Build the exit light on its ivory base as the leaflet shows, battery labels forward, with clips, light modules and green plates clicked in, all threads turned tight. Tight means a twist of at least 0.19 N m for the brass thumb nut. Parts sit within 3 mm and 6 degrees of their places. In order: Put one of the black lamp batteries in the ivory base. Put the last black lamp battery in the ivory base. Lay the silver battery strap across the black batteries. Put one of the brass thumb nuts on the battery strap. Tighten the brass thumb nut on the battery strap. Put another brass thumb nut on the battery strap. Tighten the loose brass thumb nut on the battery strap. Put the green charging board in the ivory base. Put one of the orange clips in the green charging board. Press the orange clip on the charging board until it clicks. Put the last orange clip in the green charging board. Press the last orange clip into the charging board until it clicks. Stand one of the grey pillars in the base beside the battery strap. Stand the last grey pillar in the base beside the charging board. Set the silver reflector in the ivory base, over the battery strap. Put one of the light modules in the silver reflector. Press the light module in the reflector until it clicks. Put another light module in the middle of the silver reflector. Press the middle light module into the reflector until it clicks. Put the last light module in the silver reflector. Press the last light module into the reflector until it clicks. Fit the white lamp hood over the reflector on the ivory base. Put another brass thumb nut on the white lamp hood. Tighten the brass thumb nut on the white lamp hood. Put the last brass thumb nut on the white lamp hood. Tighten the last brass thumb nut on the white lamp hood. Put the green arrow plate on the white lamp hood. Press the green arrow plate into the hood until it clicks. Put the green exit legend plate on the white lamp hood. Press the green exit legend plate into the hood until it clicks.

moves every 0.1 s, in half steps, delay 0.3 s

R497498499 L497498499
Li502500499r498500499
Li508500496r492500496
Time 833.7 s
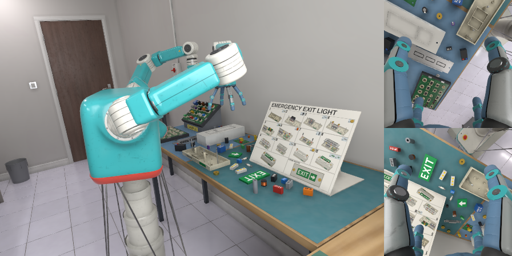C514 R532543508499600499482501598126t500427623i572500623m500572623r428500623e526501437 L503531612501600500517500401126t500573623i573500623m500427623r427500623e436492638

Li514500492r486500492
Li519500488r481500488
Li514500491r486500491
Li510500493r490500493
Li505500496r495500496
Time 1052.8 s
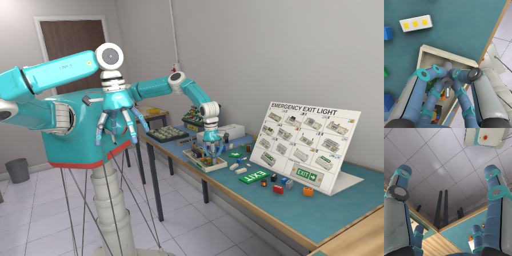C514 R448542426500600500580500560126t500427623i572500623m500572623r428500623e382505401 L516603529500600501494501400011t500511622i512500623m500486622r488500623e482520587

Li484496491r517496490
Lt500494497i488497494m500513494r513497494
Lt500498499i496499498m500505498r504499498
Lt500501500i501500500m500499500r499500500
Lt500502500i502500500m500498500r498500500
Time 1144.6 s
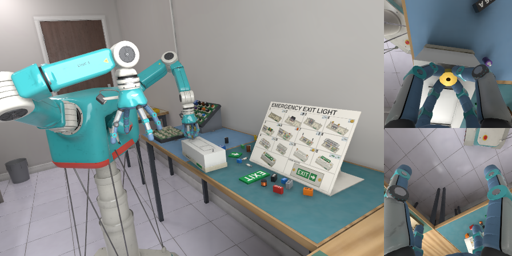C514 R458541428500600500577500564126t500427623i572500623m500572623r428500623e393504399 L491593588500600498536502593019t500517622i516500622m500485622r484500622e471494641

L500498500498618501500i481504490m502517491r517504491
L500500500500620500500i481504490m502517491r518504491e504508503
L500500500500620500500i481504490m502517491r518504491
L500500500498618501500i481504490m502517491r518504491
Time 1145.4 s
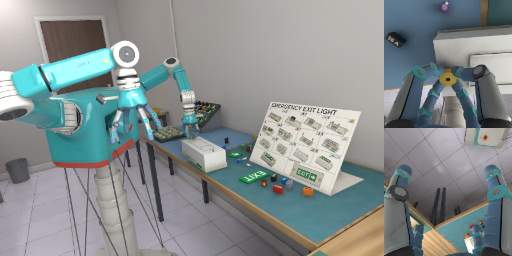C514 R458541428500600500577500564126t500427623i572500623m500572623r428500623e393504399 L491593588498600500577502436019t500516622i516500623m500484623r484500623e472501646

L500500500498618501500t500488494i481504490m502517491r518504490e501504502
L500500500498618501500t500487493i481504490m502517490r518504490
L500500500498618501500i482504490m502517491r518504490
L500500500500618500500i482504490m502517491r519504490e501506502
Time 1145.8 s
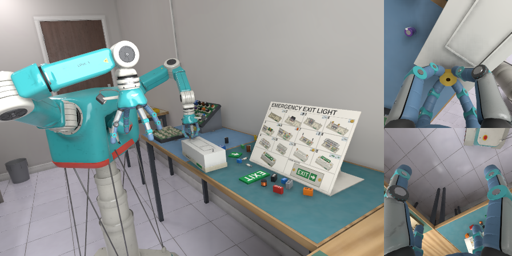C514 R458541428500600500577500564126t500427623i572500623m500572623r428500623e393504399 L491594588499600502510502400019t500516622i516500623m500484623r484500623e473502646

L500500500500618500500t500488493i482504490m502517491r519504490
L499500498500618500500t500488494i482504491m502517491r519504490
L500500500498620501500t500487493i482504490m502517491r519504490e498502505
L500500500498620501500i482504490m502517491r519504490
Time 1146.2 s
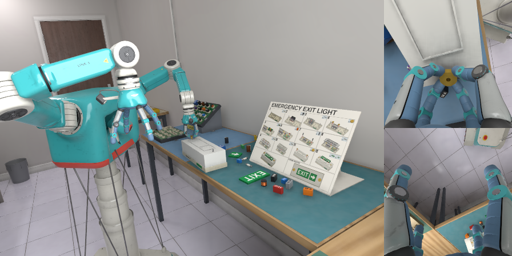C514 R458541428500600500577500564126t500427623i572500623m500572623r428500623e393504399 L491594588501600502429502430019t500517622i516500622m500485623r484500623e472503647

L499500498500618500500t500488494i482504491m502517491r518504490
L500500500500618500500i482504491m502517491r519504490
L500500500500618500500i482504491m501517491r519504490e499504503
L499500498500584500500t500487493i482504490m502517491r518504490
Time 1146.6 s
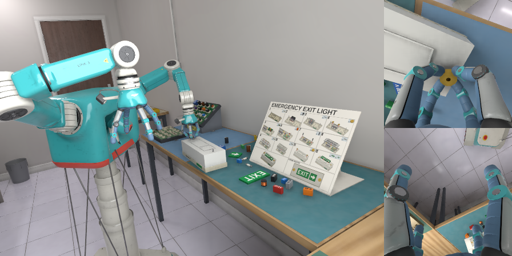C514 R458541428500600500577500564126t500427623i572500623m500572623r428500623e393504399 L491594588502600500402502522019t500517622i516500622m500485622r484500623e472504648

L499500498500536500500i482504490m502517491r518504490
Li482504490m502517491r518504490
Li482504490m502517491r518504490
L500498500500500500500i482504490m502517491r518504490
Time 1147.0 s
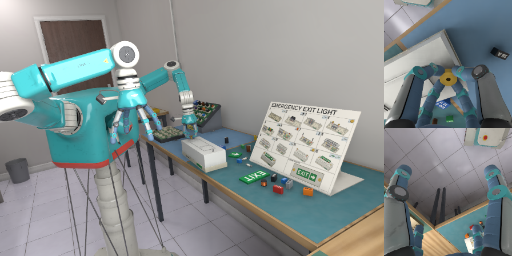C514 R458542428500600500577500564126t500427623i572500623m500572623r428500623e393504399 L491594588502600499438502578019t500517622i516500623m500485622r484500623e472505649

Li482504490m502516491r518504490
Li482504490m502517491r518504490
Li482504490m502517491r518504490
Li482504490m502517491r518504490
Li482504490m502517491r518504490
Li481504490m502516491r518504490
Li481504490m502516491r518504490
Li482504490m502516491r518504490
Lt500492496i489502495m501510495r511502495
L500500500501498502500t500499499i498500499m500502499r502500499
L498500501502496504500t500501500i501500500m500499500r499500500
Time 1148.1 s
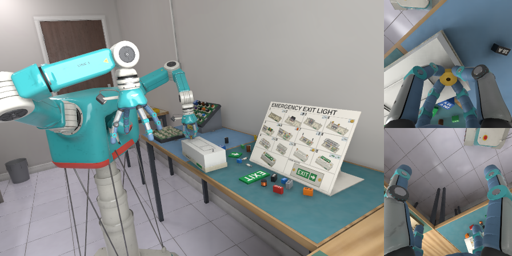C514 R458541428500600500577500564126t500427623i572500623m500572623r428500623e393504399 L491594588502600499441502581019t500517622i516500623m500485622r484500623e472505649

L498498501502500504500t500502500i502500500m500498500r498500500
L498496501501484502500t500503500i503500500m500497500r497500500
L498492501500440500500t500503500i503500500m500497500r497500500
L498488501500400500500t500501500
L500486500502386499500t500501500i503500500m500497500r497500500e496484497
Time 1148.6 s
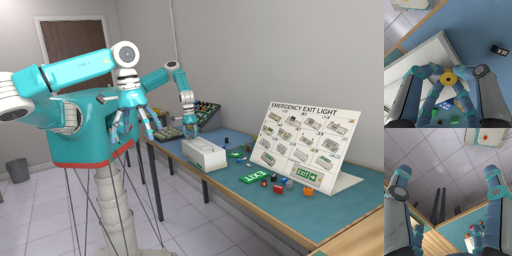C514 R458542428500600500577500564126t500427623i572500623m500572623r428500623e393504399 L491594588500600500440500580023t500519622i518500623m500483623r482500623e472505649

L500488500502404499500m500497500
L497492499500446500500t500501500r498500500
Lt500501501
Lt500501501i501500500m500499500
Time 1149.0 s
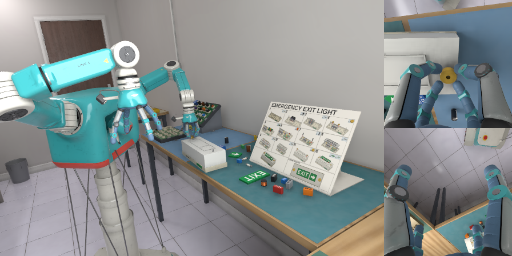C514 R458541428500600500577500564126t500427623i572500623m500572623r428500623e393504399 L491592588500600500404500529028t500521622i521500623m500480623r479500623e472504648

hold
L500496500500482500500t500494500i494500500m500506500r506500500
L501494502502436499500t500495500i490500500m500510500r510500500
L499492503501398497500t500495500i495500500m500505500r505500500e497492499
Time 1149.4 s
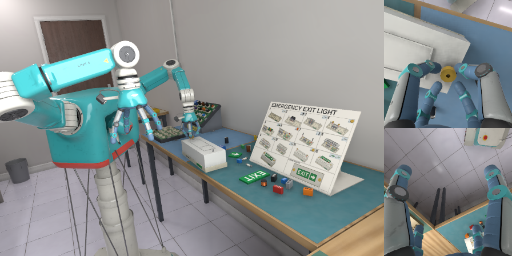C514 R458541428500600500577500564126t500427623i572500623m500572623r428500623e393504399 L491591588500600500400500506032t500523623i523500623m500477623r477500623e471503648

L498494501499384498500t500495500i495500500m500505500r505500500e497488495
L498498501500380500500t500498500i499500500m500501500r501500500
L498500501500380500500t500496498i492500497m500508497r508500497
L500498500502382499500t500498499i497500499m500502499r503500499e501492493
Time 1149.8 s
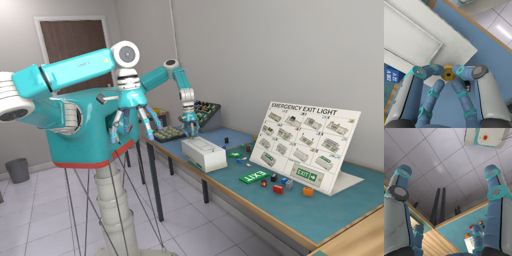C514 R458541428500600500577500564126t500427623i572500623m500572623r428500623e393504399 L491591588500600500407500464020t500518623i516500623m500484623r484500623e471502648

L500496500502380499500t500494497i492500496m500508496r509500496
L499498498500380500500t500495498i494500497
L498498501499382498500t500496498i494500497m500506497r507500496e499490494
L498498501501382497500t500503503i504500503m500496503r495500503
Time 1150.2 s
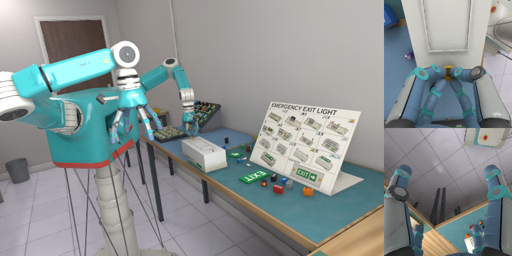C514 R458542428500600500577500564126t500427623i572500623m500572623r428500623e393504399 L491590588500600500480500402011t500513622i512500622m500488622r487500622e471500647

L497496499502380499500t500501501i500500501m500500501r500500501
L498498501500380500500t500503502i504500503m500496503r496500503e498490492
L501498502500380500500
L500496500500382500500i503500501r497500501
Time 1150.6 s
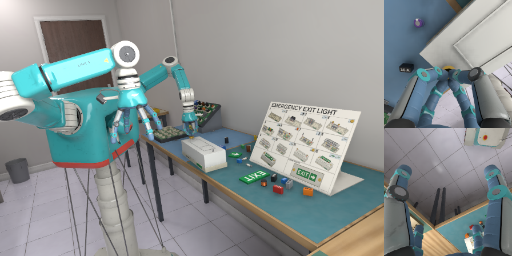C514 R458541428500600500577500564126t500427623i572500623m500572623r428500623e393504399 L491591588500600500555500416005t500510621i509500621m500491621r492500621e471498646

L497498499500380500500e500488491
L497498499502380499500
L498498501502380499500m500499500
L500498500502382499500
